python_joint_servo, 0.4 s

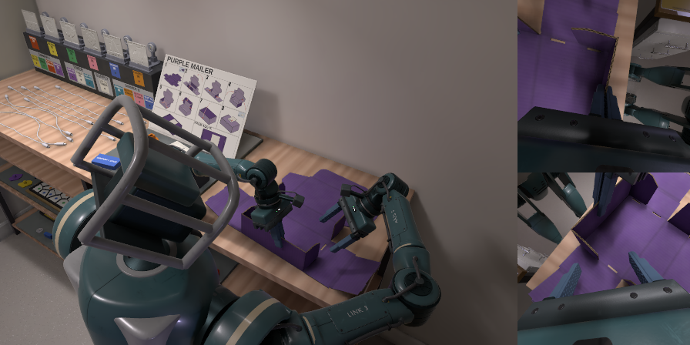R joints 90 34 -87 69 -52 94 -106, 495 -127 946, -39 50 -78, 64 75 16, 87. L joints 81 22 -75 105 -91 83 -9, 404 -30 921, -2 -35 -94, -100 1 2, 2. Torso joints 317. Base. Camera -213 -426 1726, 62 48 -61, 62 -78 2
right.servo_j([1.573, 0.591, -1.524, 1.199, -0.905, 1.640, -1.842])
right.gripper.move(0.087)
left.servo_j([1.407, 0.386, -1.310, 1.827, -1.596, 1.454, -0.164])
left.gripper.move(0.002)
torso.move(0.317)
base.move(0.000, 0.000, 0.000)

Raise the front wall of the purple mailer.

right.servo_j([1.510, 0.682, -1.481, 1.237, -0.839, 1.476, -1.679])
left.servo_j([1.405, 0.384, -1.308, 1.820, -1.590, 1.453, -0.166])
left.gripper.move(0.000)
